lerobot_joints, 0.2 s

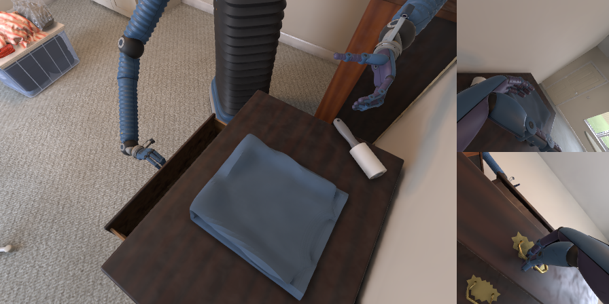R joints 19 44 -30 53 -1 69 47, 702 -503 42, 65 66 -38, 27 27 93, 0, tips 14 33 144, 20 45 142, 6 44 141, -11 47 139. L joints 104 48 -109 103 -29 -8 -135, 837 62 598, 13 -99 -1, -96 -13 24, 116, tips 15 27 139, 23 -111 142, 6 -111 142, -11 -111 137. Torso joints 310. Camera 1244 -323 1007, -51 10 -85, 18 98 1
{"right_j1.pos": 18.7, "right_j2.pos": 43.6, "right_j3.pos": -30.5, "right_j4.pos": 53.3, "right_j5.pos": -0.9, "right_j6.pos": 68.9, "right_j7.pos": 47.1, "right_grip.pos": 0, "right_thumb_x.pos": 13.7, "right_thumb_y.pos": 32.8, "right_thumb_z.pos": 144.4, "right_index_x.pos": 20.0, "right_index_y.pos": 45.1, "right_index_z.pos": 142.0, "right_middle_x.pos": 5.7, "right_middle_y.pos": 43.9, "right_middle_z.pos": 140.9, "right_ring_x.pos": -11.2, "right_ring_y.pos": 47.4, "right_ring_z.pos": 138.6, "left_j1.pos": 103.7, "left_j2.pos": 48.2, "left_j3.pos": -108.9, "left_j4.pos": 102.9, "left_j5.pos": -29.4, "left_j6.pos": -8.1, "left_j7.pos": -135.0, "left_grip.pos": 100, "left_thumb_x.pos": 15.1, "left_thumb_y.pos": 26.8, "left_thumb_z.pos": 138.8, "left_index_x.pos": 23.1, "left_index_y.pos": -110.9, "left_index_z.pos": 142.2, "left_middle_x.pos": 6.0, "left_middle_y.pos": -110.8, "left_middle_z.pos": 142.1, "left_ring_x.pos": -10.6, "left_ring_y.pos": -111.5, "left_ring_z.pos": 137.5, "t1.pos": 310.3}

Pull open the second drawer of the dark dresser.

{"right_j1.pos": 15.0, "right_j2.pos": 46.7, "right_j3.pos": -28.7, "right_j4.pos": 54.0, "right_j5.pos": 0.9, "right_j6.pos": 71.9, "right_j7.pos": 47.2, "right_grip.pos": 0, "right_thumb_x.pos": 18.9, "right_thumb_y.pos": 67.1, "right_thumb_z.pos": 137.6, "right_index_x.pos": 18.2, "right_index_y.pos": 26.2, "right_index_z.pos": 131.2, "right_middle_x.pos": 5.2, "right_middle_y.pos": 37.7, "right_middle_z.pos": 137.3, "right_ring_x.pos": -9.5, "right_ring_y.pos": 39.1, "right_ring_z.pos": 134.2, "left_j1.pos": 103.6, "left_j2.pos": 48.3, "left_j3.pos": -108.9, "left_j4.pos": 102.9, "left_j5.pos": -29.5, "left_j6.pos": -8.1, "left_j7.pos": -135.0, "left_grip.pos": 100, "left_thumb_x.pos": 15.1, "left_thumb_y.pos": 26.8, "left_thumb_z.pos": 138.8, "left_index_x.pos": 23.1, "left_index_y.pos": -110.9, "left_index_z.pos": 142.2, "left_middle_x.pos": 6.0, "left_middle_y.pos": -110.8, "left_middle_z.pos": 142.1, "left_ring_x.pos": -10.6, "left_ring_y.pos": -111.5, "left_ring_z.pos": 137.5, "t1.pos": 310.7}
